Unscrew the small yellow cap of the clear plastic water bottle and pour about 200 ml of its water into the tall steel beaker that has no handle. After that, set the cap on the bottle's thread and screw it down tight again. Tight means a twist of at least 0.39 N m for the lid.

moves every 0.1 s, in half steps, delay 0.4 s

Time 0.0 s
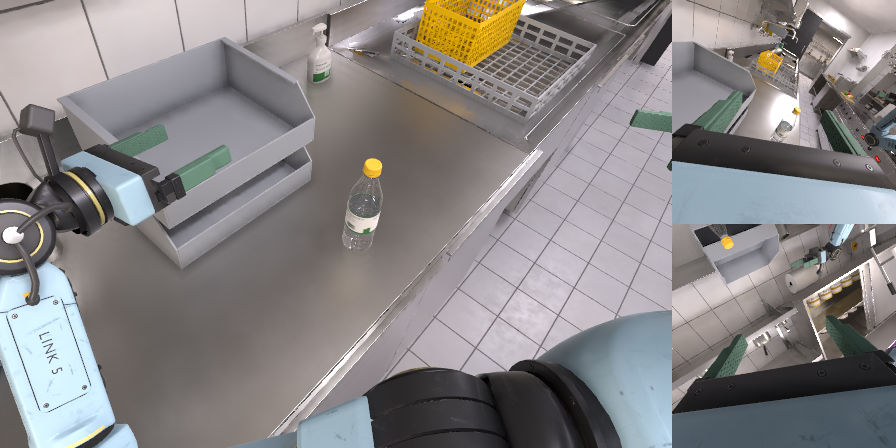C549 R597567348403507523476479405110e684630326 L465587356558507581580476444110e463631262

hold
R491504505498500494500 L507504502
R480512515497500486500 L519512506501502502500
R468520523494500477500 L530522513501502504500
R456528527492500469500 L539530516502502506500
R452530527491500465500 L544532517502502506500
R451532523492500465500 L544532519502504506500
R451534518492500465500 L544532519503504508500
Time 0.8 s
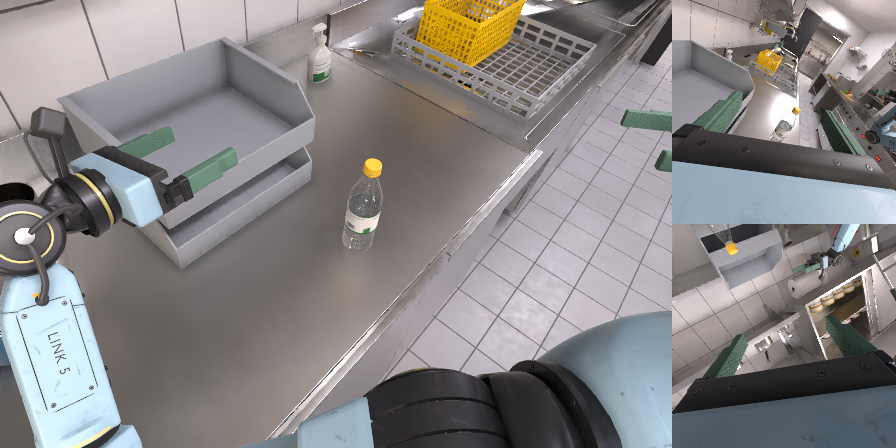C549 R593570350404517523474479406110e683625331 L468590357559507580579477444110e464633262

R453536516491500465500 L546532518503502508500
R457534516491500465500 L546532516502502506500
R458534518492500463497 L546532516500504506500
R456532521492500465500 L544532517500504506500
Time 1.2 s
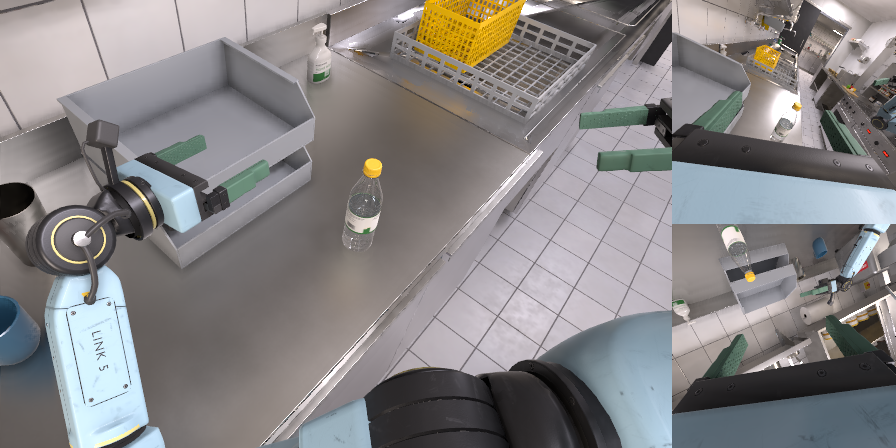C549 R583576355412542521469481407110e676613342 L478597362560509579579482442110e468636262

R454532521491500465492 L544530519502502506500
R456532521491500465500 L544532519502502506500
R456532521492500465491 L546532516502504506500
R458532520492500465500 L544532517502504506500
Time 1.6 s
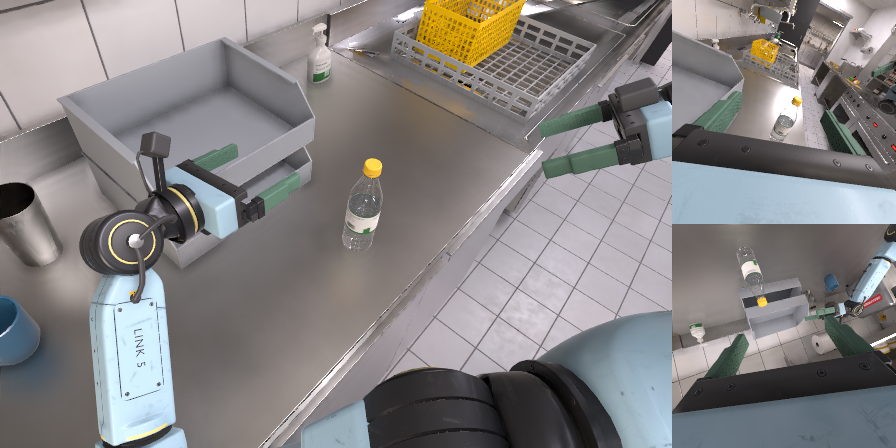C549 R573584360426565518464484408107e665602351 L488604365562511578579486440110e470639262

R458530520492502465492 L544530517502502506500
R460532520493502466500e440442509 L546532516502502506500
R461532521493500466491e447434505 L546532518502504506500
R461532521491500465500e437434500 L546532518502504506500e509506508
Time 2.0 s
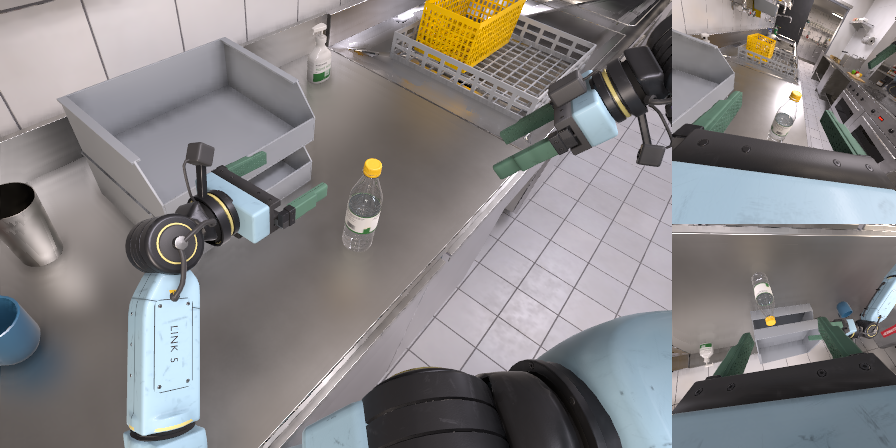C549 R564591364446583513460488409090e651593355 L497611370563513577578490438110e473642264

R461532521491500465492e426440493 L544532519501502508500e515512512
R462534519493500466500e418450487 L544532517501502508500
R463532521493500466491e415448478 L544530517502504506500
R468528517494500470500e415448473 L539528515501502504500
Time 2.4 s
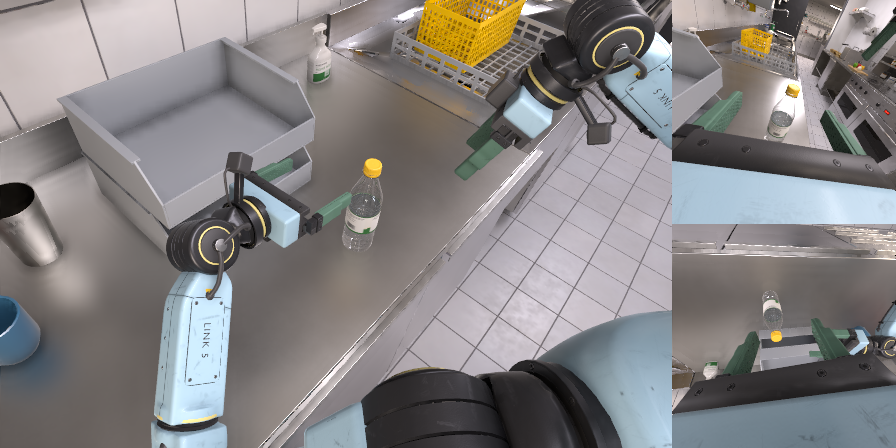C549 R555598369469595507457493410073e637579356 L507617374564514576577495436110e476644266

R475520515495500478500e434462473 L527522512501502504500
R488512508497500486500e460484482 L519512506
R497504503e485494492
hold
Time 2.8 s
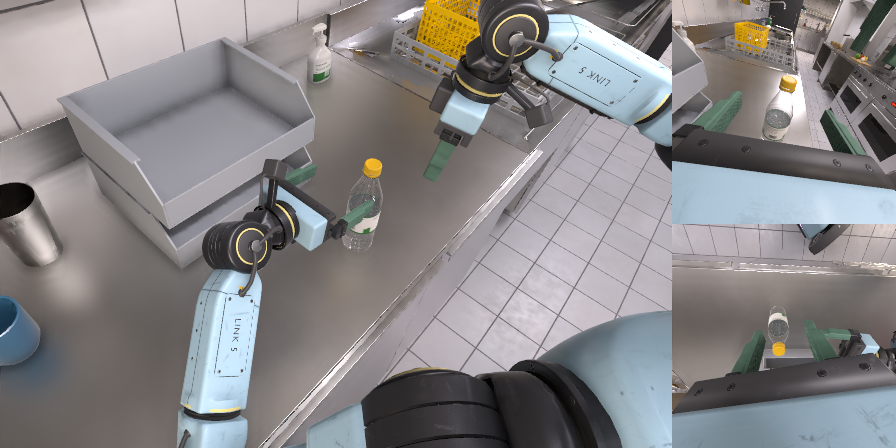C549 R547605373494600501457499410056e619568352 L516624378564517575576499435110e480647269

hold
L501504502
L507522508
L513544515
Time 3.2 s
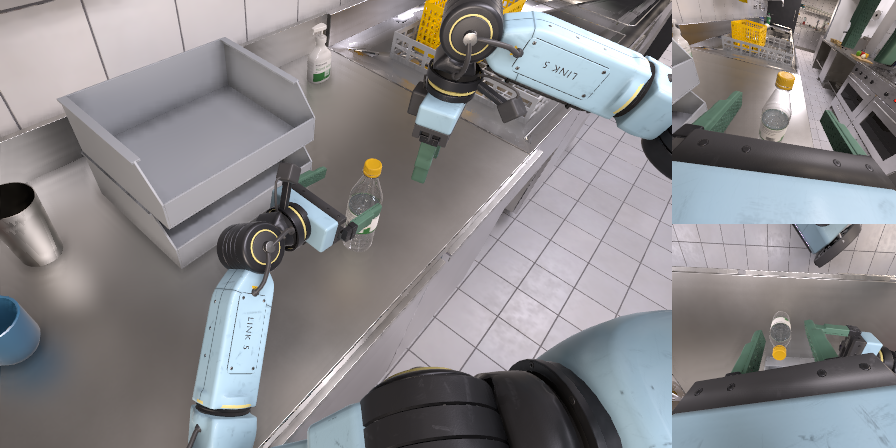C549 R545606374500600500456500410056e614566349 L518626379565517574575500434110e481648270

L518564522
L524578528
L528582533
L531578536
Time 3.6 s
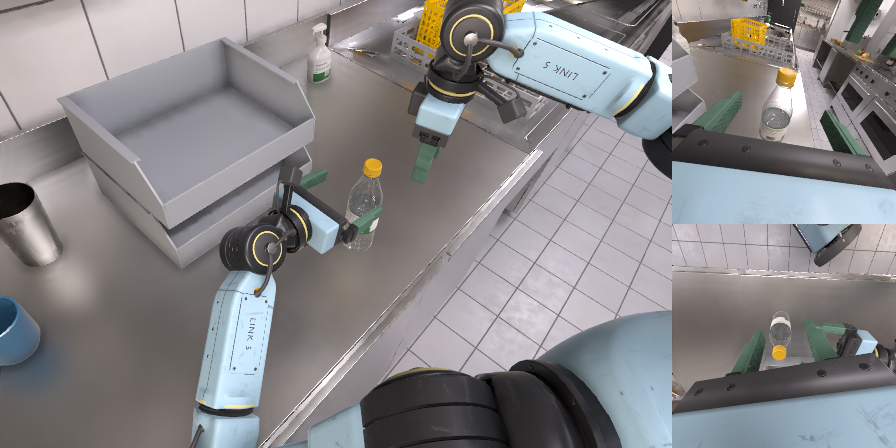C549 R545606374500600500456500410056e614566349 L520630380565517574575500434110e483649270

L539570542
L544558549
L537538541
L523518526
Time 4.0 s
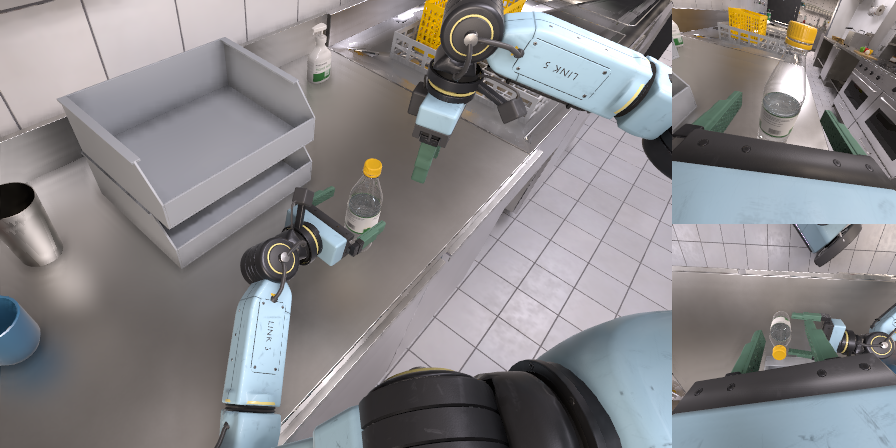C549 R545606374500600500456500410056e614566349 L525647387565517574575500434110e491653273

L510506511
hold
hold
L499500498500500500496
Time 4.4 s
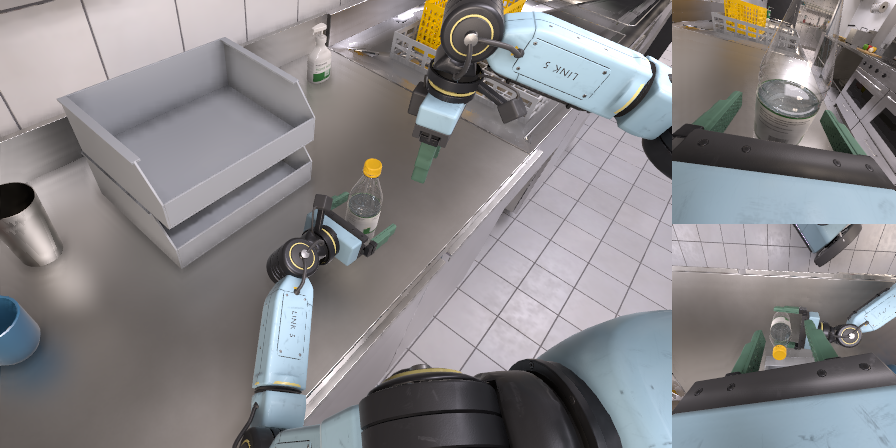C549 R545606374500600500456500410056e614566349 L533656395565517574575500434110e498655280

hold
L500500500500500500496
hold
L500500500500500500496
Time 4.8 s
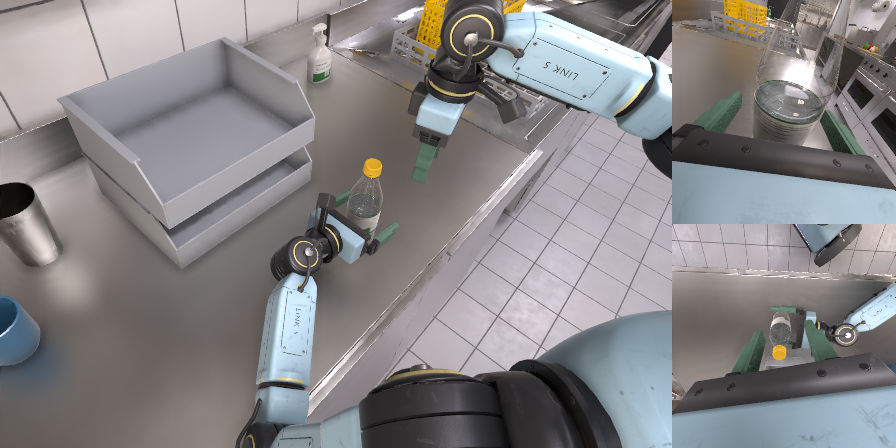C549 R545606374500600500456500410056e614566349 L533656396565517574575500434106e498655280

hold
L500500500500500500496
hold
L500500500500500500496
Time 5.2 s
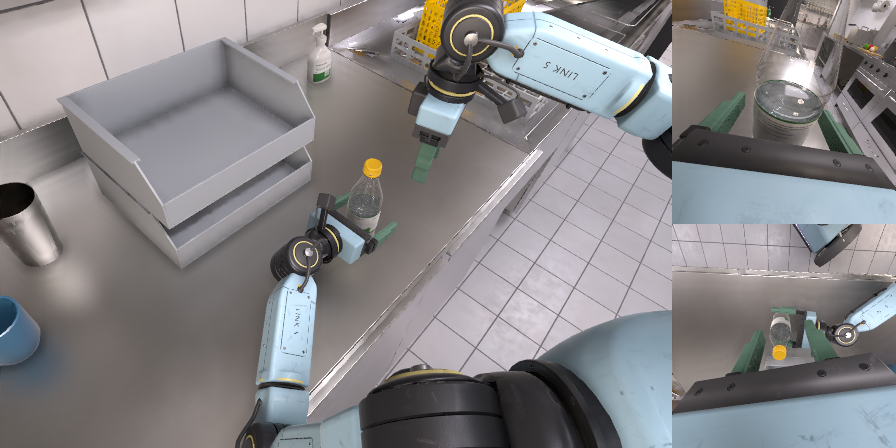C549 R545606374500600500456500410056e614566349 L533656396565517574575500434098e498655280

hold
L500500500500500500496
hold
L500500500500500500496
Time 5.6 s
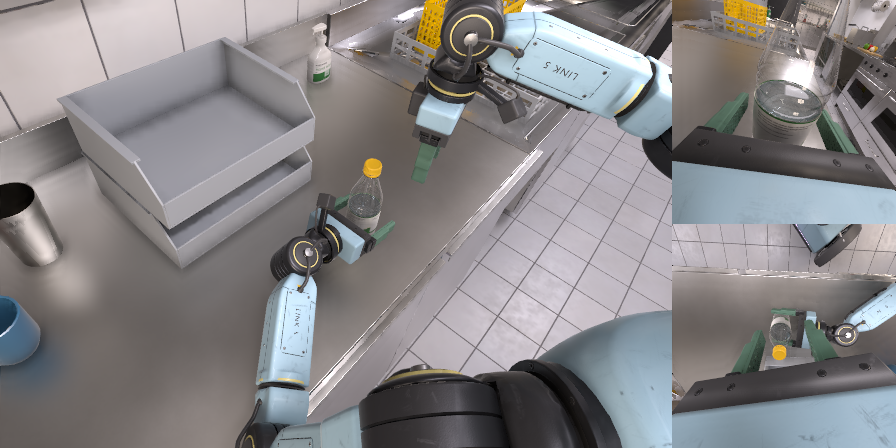C549 R545606374500600500456500410056e614566349 L533656396565517574575500434090e498655280

hold
L500500500500500500496
hold
L500500500500500500496
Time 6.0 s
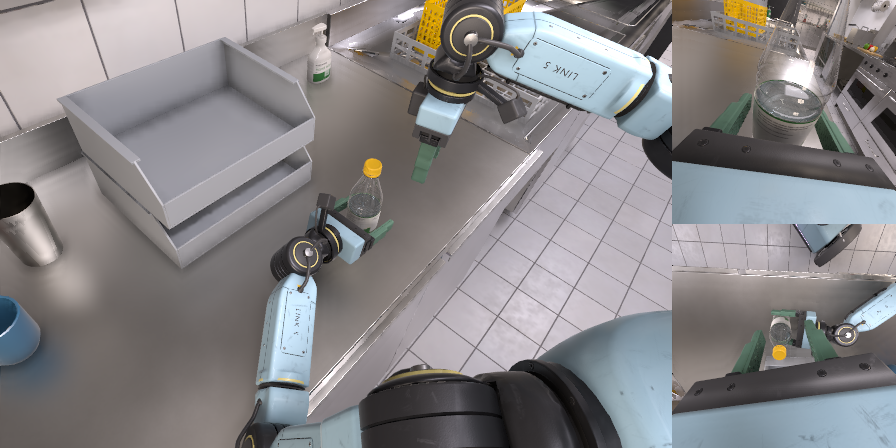C549 R545606374500600500456500410056e614566349 L533656396565517574575500434082e498655280

hold
L500500500500500500496
hold
L500500500500500500496
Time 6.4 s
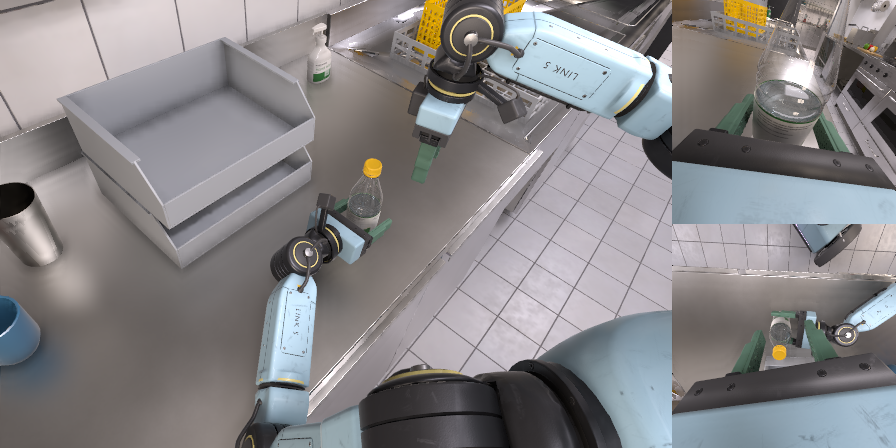C549 R545606374500600500456500410056e614566349 L533656396565517574575500434074e498655280

hold
L500500500500500500496
hold
L500500500500500500496
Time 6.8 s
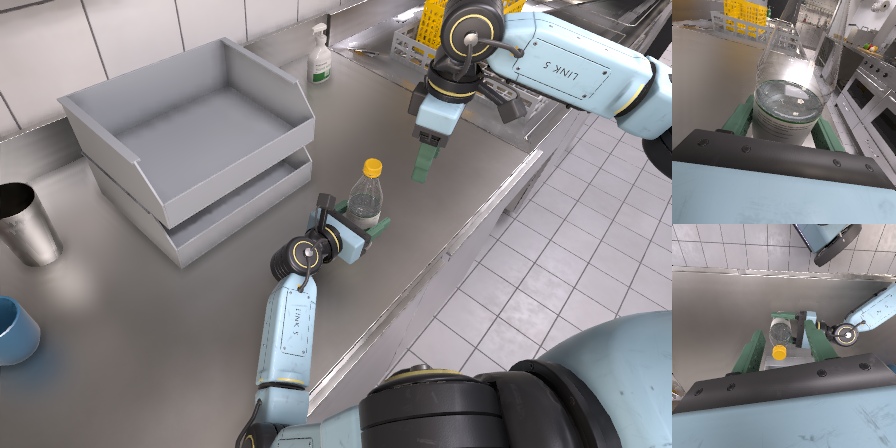C549 R545606374500600500456500410056e614566349 L533656396565517574575500434066e498655280

hold
hold
hold
L500484500500500500496e501500502
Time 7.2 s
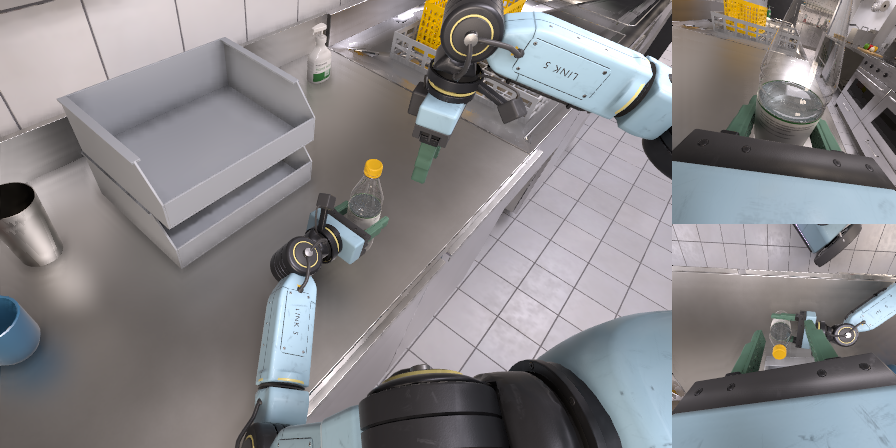C549 R545606374500600500456500410056e614566349 L533656396565517574575500434062e498655280

L500470500e497498503
L500460500500500500506e493496504
L500464500
L498478501
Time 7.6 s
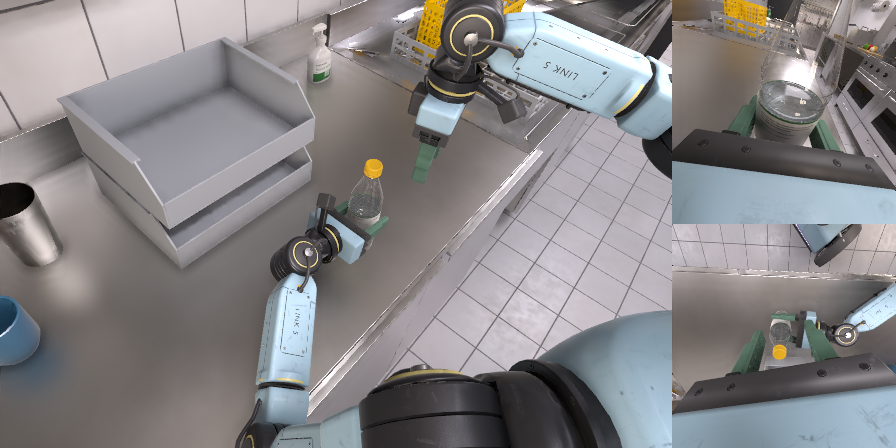C549 R545606374500600500456500410056e614566349 L533656396565517574575500434060e498655281

hold
L500496500
hold
hold
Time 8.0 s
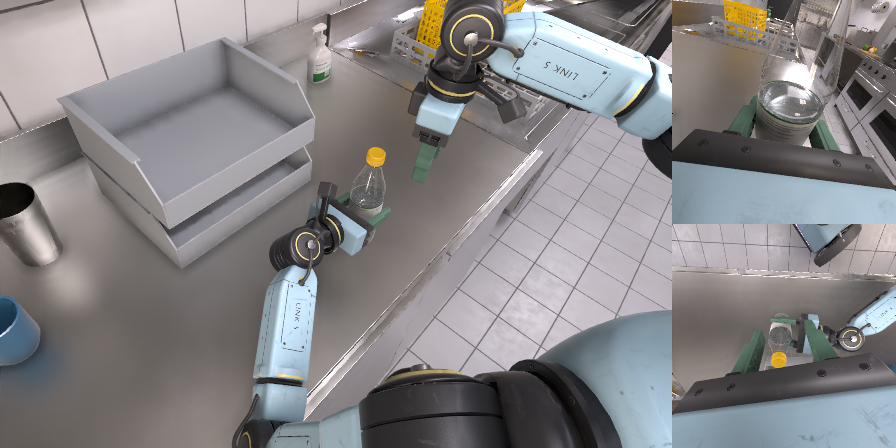C549 R545606374500600500456500410056e614566349 L533649396565518574575500434060e496654282

R498500501500546500500 L519498481
R498500501500592500500 L538500462
R499500498500610500500 L558500441
R502498499500610500500 L568498433
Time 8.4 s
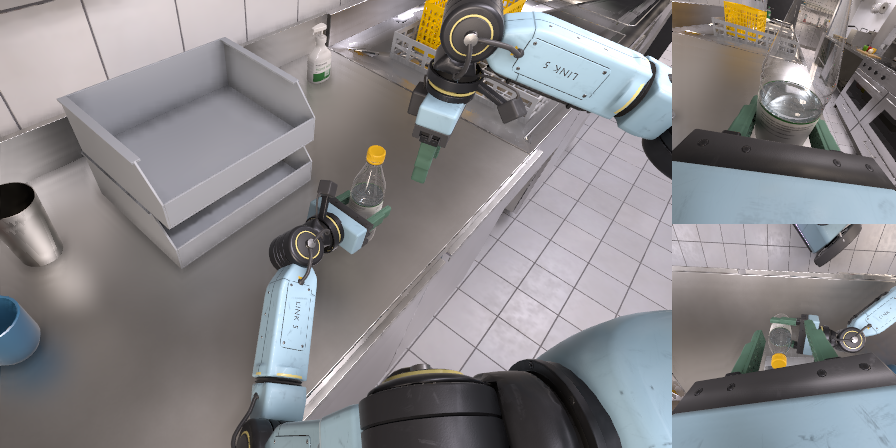C549 R545606374500600500456500410056e614566349 L533649396565517574575500434060e496654282

R502498499500608500500 L559498443
R500500500500608500500 L541498459
R500500500499610498500 L520498479
R500500500499608498500
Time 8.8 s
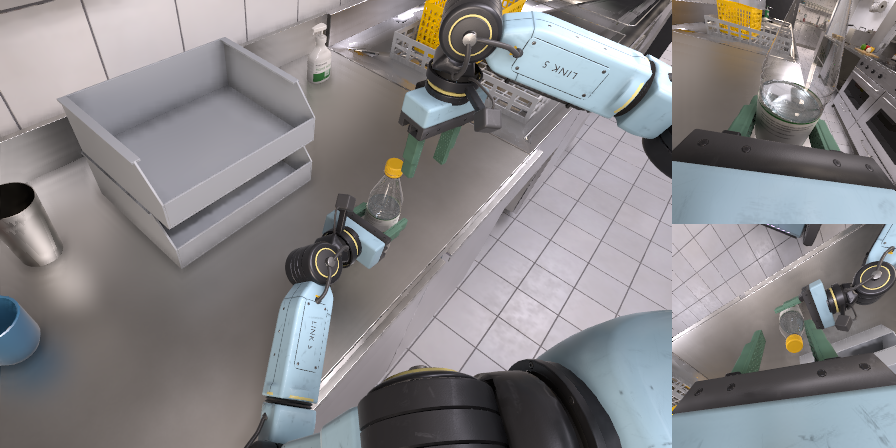C549 R545606374500600500407500463056e614565349 L544649385564517574576500435060e500657272

R500500500502608499500 L502498499
R500500500502610499500
R500500500500610500500
R499500498500604500500
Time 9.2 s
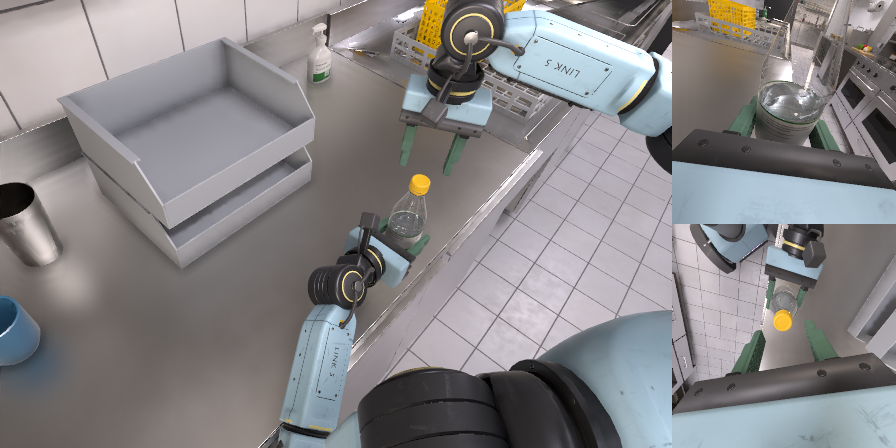C549 R545606374500600500409500541056e614564349 L550649379565517574575500434060e503658267

R500500500500564500500
R500500500500524500500
hold
hold
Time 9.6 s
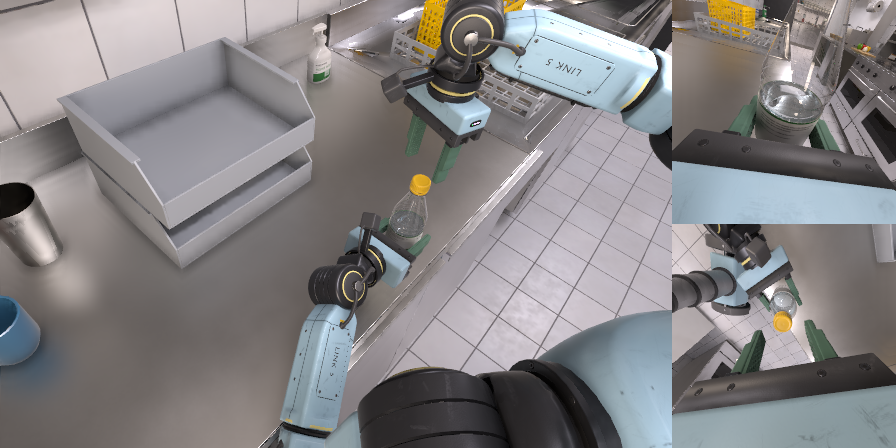C549 R545606374500600500465500594056e614563349 L550649379565517574575500434060e503658267

R501518497500500500496
R504534499500500500491
R506538500498500501491
R504532499
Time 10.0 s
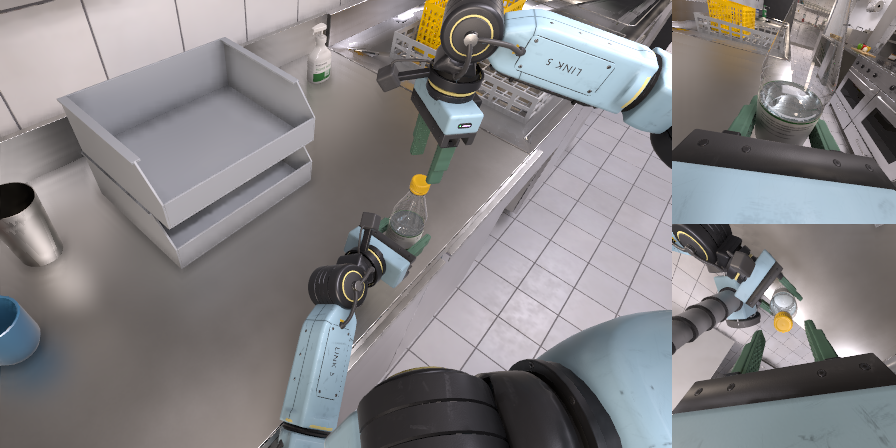C549 R545606374500600500476500597056e614563349 L550649379565517574575500434060e503658267

R502524499500500500500
R500516500
hold
hold
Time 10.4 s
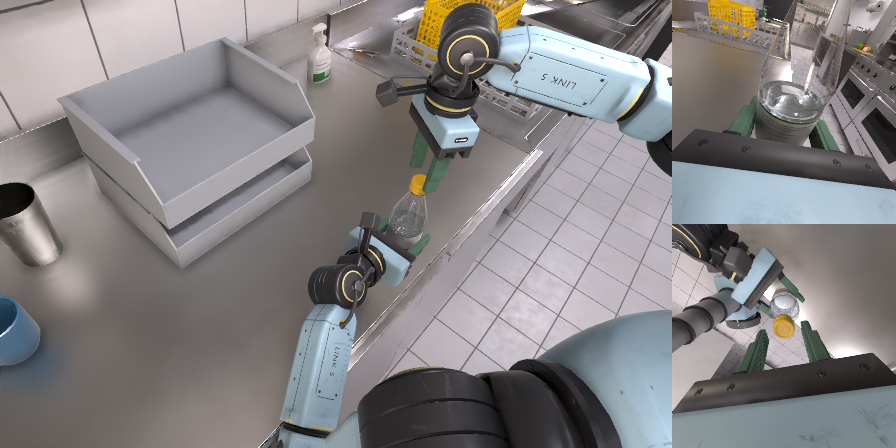C549 R546614374500600500476500597046e616567350 L550649380565517574575500434060e503658267

R499500498500500500491
hold
hold
R500500500500500500491
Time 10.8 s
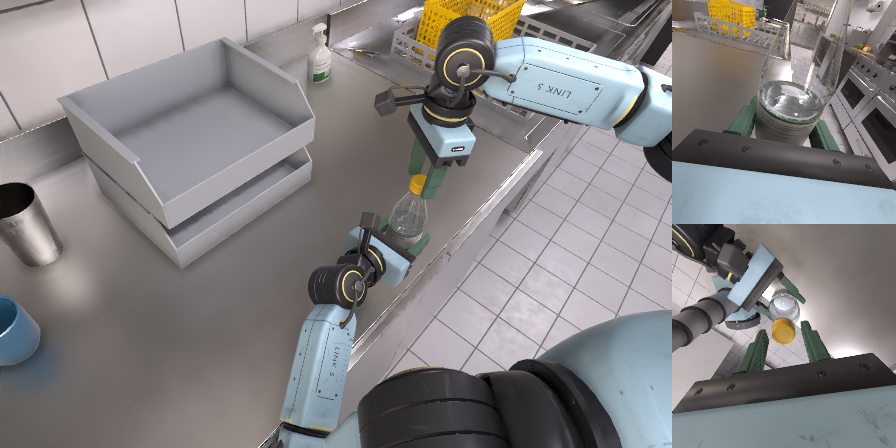C549 R546616374500600500476500597046e616568351 L550649379565517574575500434060e503658267

hold
R502498499500500500491
hold
hold
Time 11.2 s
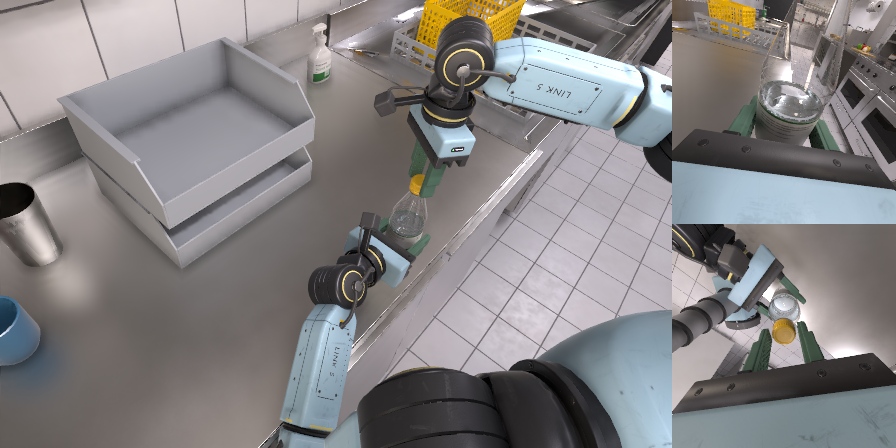C549 R546616374500600500476500597031e616568351 L550649379565517574575500434060e503658267

R500500500
hold
hold
hold
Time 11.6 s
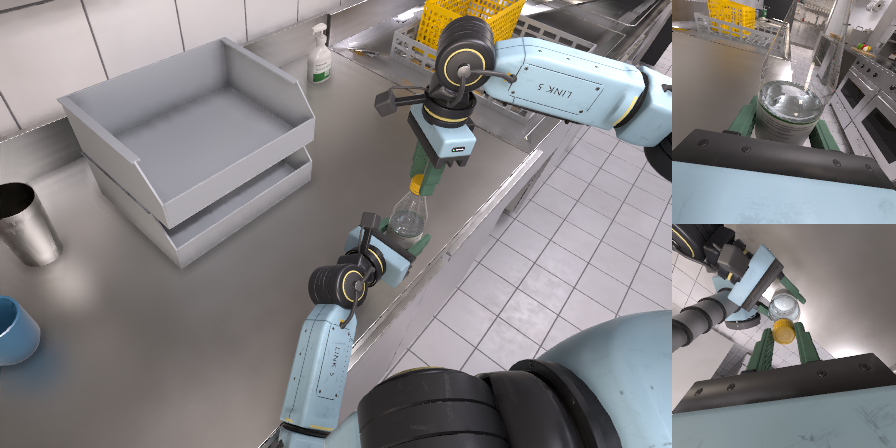C549 R546616374500600500476500597030e617568351 L550649379565517574575500434060e503658267

R500498500500484500500
R500498500500468500500
R501498497500458500500
R501498497500456500500
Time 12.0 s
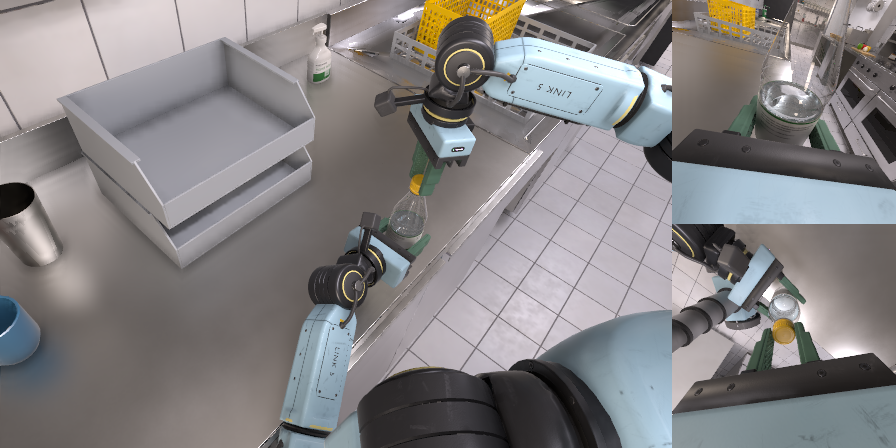C549 R546616374500600500476500597030e617568351 L550649379565517574575500434060e503658267

R500496500500456500500
R500492500500452500500
R500492500500428500500
R502494499500404500500
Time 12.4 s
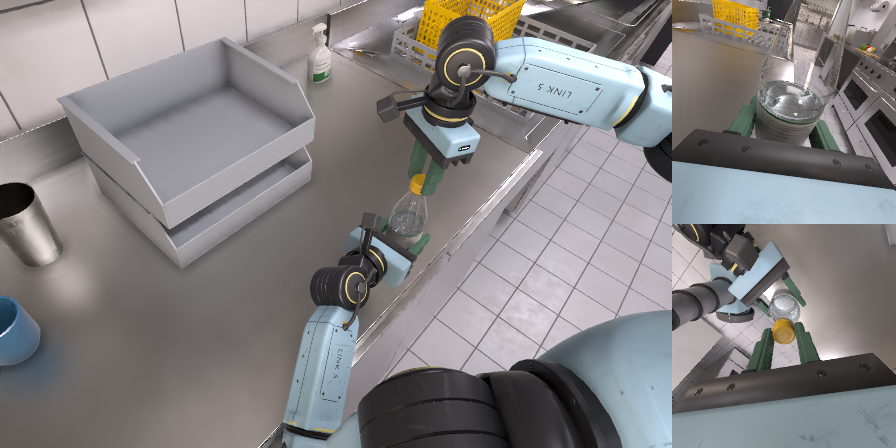C549 R546616374500600500453500589030e617568351 L550649380563518576577500436060e504658266

R502496499500394500500
R500496500500392500500
R500496500500392500500
R500496500500390500500
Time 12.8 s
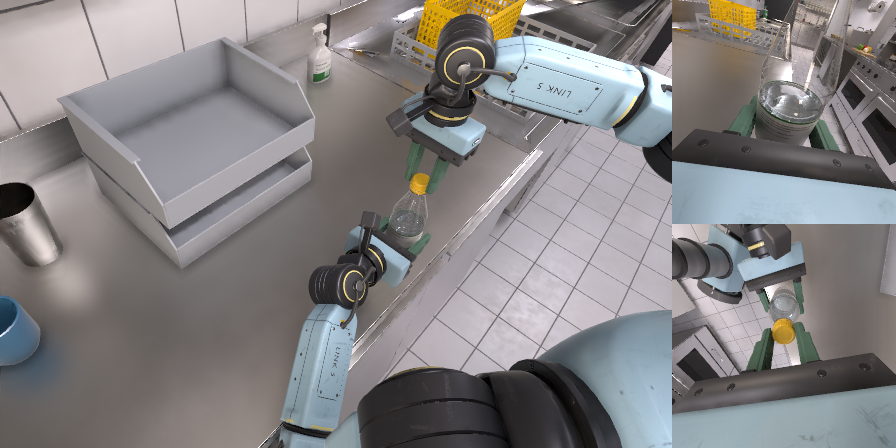C549 R546615374500600500416500554030e616568351 L550648379565517574575500434060e503658267

R500496500500390500500
R502496499500392500500
R502496499500392500500
R500496500498392501500
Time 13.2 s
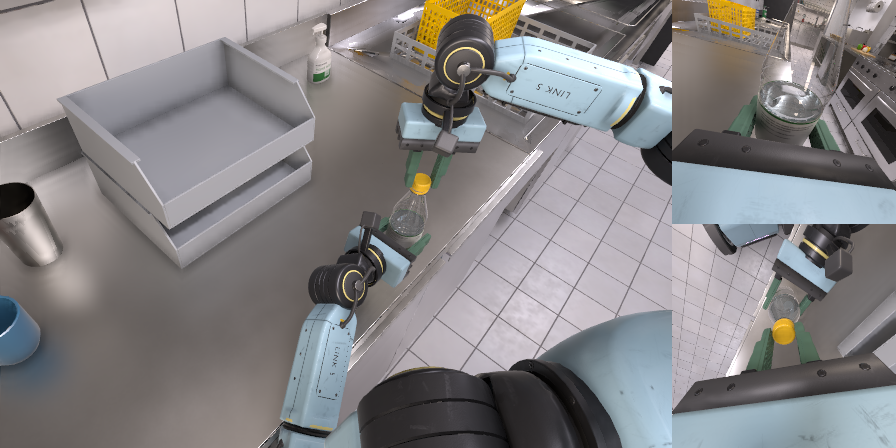C549 R546615374500600500403500476030e616569351 L550648379565517574575500434060e503658267

R500496500498390501500
R500496500500392500500
R502496499500392500500
R502496499500392500500
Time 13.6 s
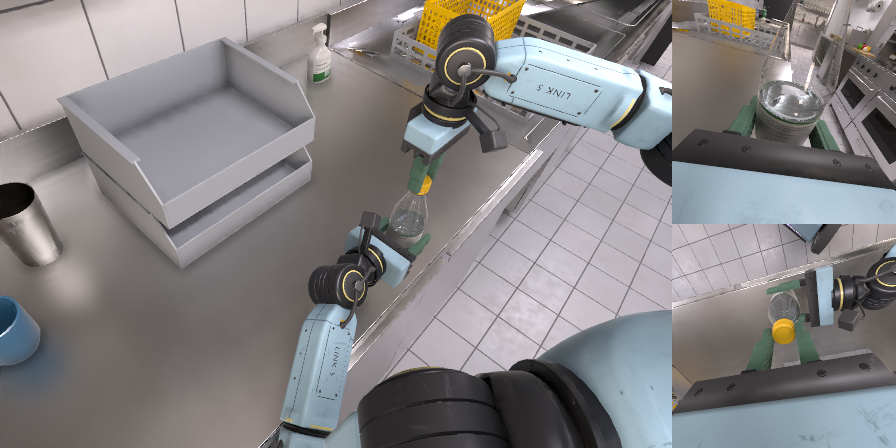C549 R546615374500600500450500414030e616569351 L550648379565517574575500434060e503658267

R502498499500392500500
R500498500500390500500
R500496500500390500500
R500496500500392500500
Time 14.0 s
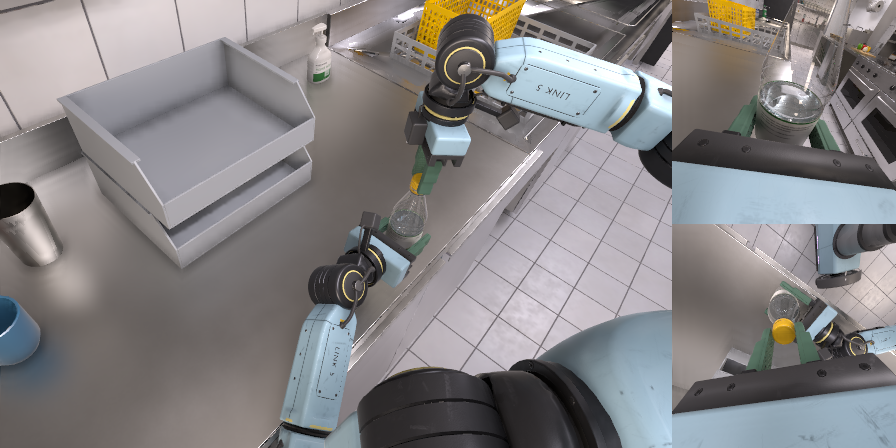C549 R546615374500600500527500404030e616570351 L550648379565518574575500434060e503658267

R500496500500390500500
R500498500500392500500
R499498498500390500500
R501498497500392500500
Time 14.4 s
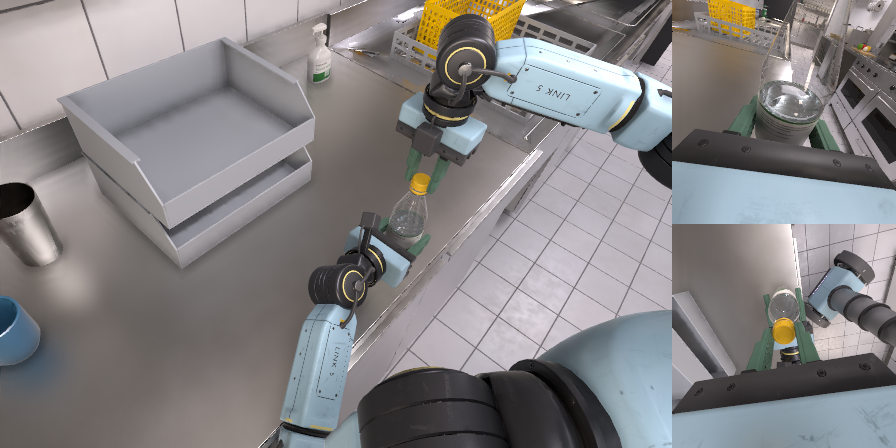C549 R546615374500600500589501453030e616570351 L550649379565518574575500434060e503658267

R502498499500392500500
R500498500500398500500
R500496500500436500500
R500492500
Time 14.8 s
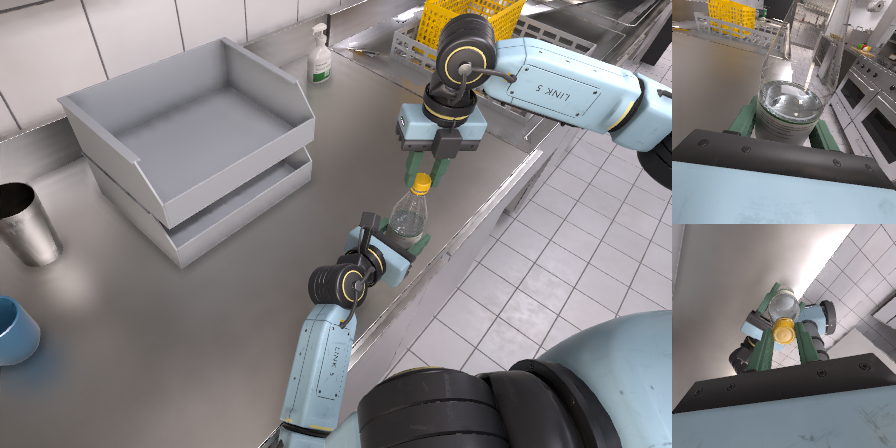C549 R546615374500600500595500531030e616571351 L550649379565517574575500434060e503658267

hold
hold
R499500498
hold
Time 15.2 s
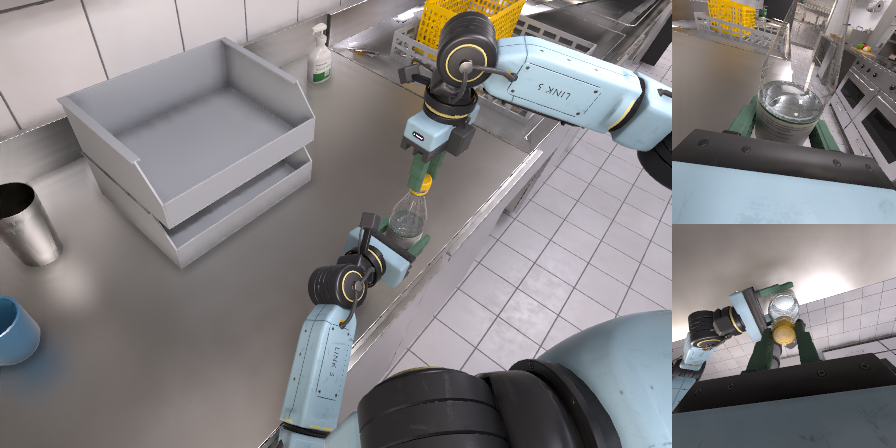C549 R546614374500600500569500572030e616570351 L550649379565517574575500434060e503658267

hold
hold
R500474500
R500448500 L495498497500498500500
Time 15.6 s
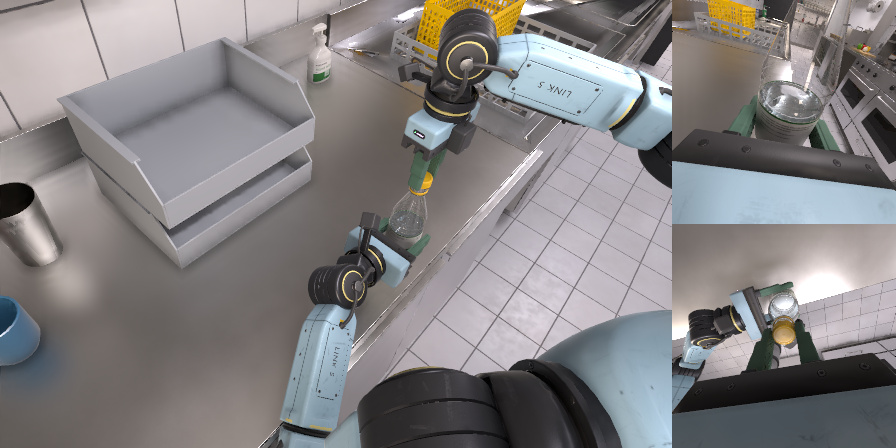C549 R546614374500600500569500572030e616570351 L550649379565517574575500434060e503658267

R500444500 L473496490496496495500
R500458500 L447496480491492491500e485496469
R500476500 L420494470487488485500
L403492463483484480500
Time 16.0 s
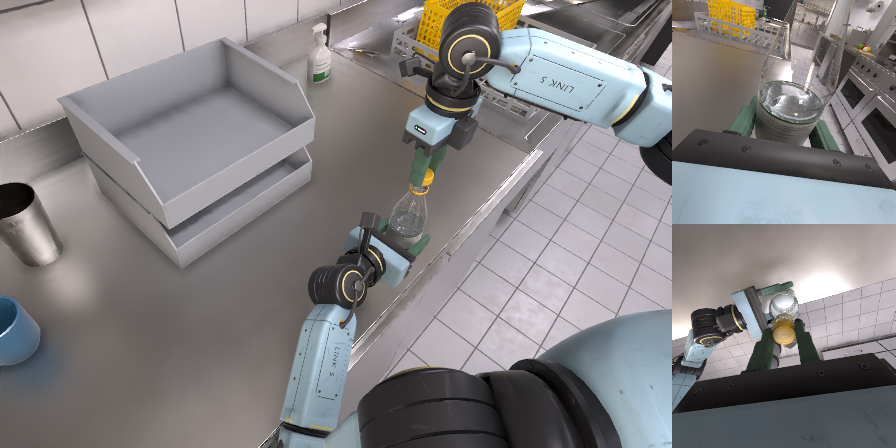C549 R546608374500600500570500572030e615567350 L550649379564517574576500435060e503658267

L396492461481484481500
L396492461481484481500
L394492461483484480500
L394492461483484480500e478478453
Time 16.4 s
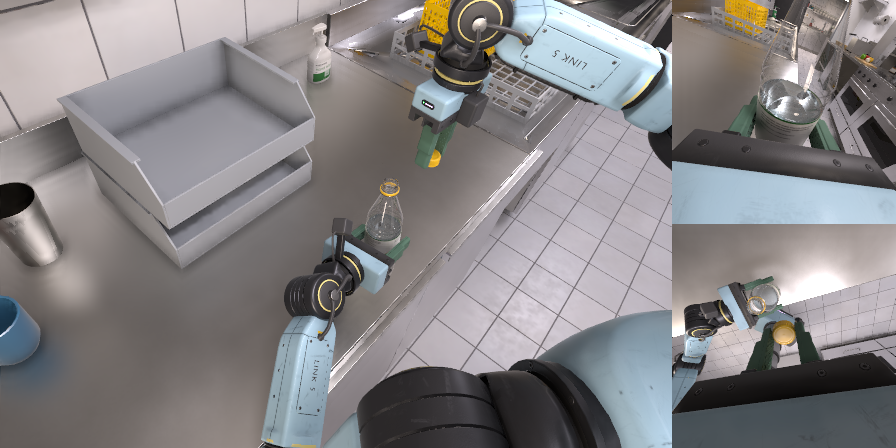C549 R546602374500600500570500572030e615564349 L534647373560518578580485442060e498655257

L394492461480482479500
L394494461480482479500
L393494464481482481500
L391494464481484481500
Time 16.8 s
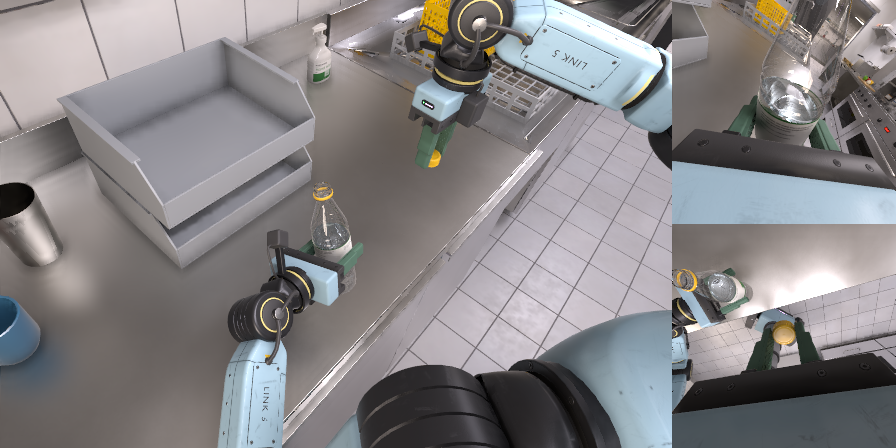C549 R546602374500600500570500572030e615564349 L512646364553520582583467454060e491650246

L391492469480484479500
L390492473482482478500
L387492478483482480500
L387494483481484481500
